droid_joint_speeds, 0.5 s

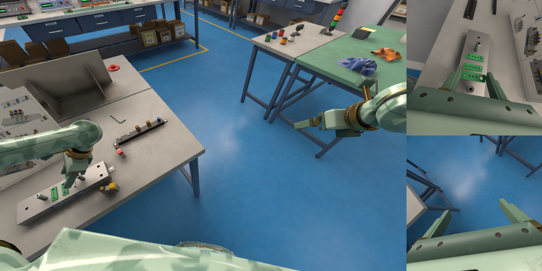R joints 62 67 -57 120 83 -83 -116, 511 -297 241, 54 12 -83, 20 -98 -1, 110. L joints 43 70 -67 99 111 -141 39, 281 526 80, -50 50 -71, 71 70 0, 55. Torso joints 352. Base. Camera 136 11 602, 61 9 -78, 15 -99 0

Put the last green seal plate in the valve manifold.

[0.00, 0.00, 0.00, 0.00, 0.00, 0.00, 0.00, 0.00, -0.09, -0.09, 0.02, -0.12, -0.19, 0.15, -0.13, 0.59, 0.000, 0.000, 0.000, 0.000]
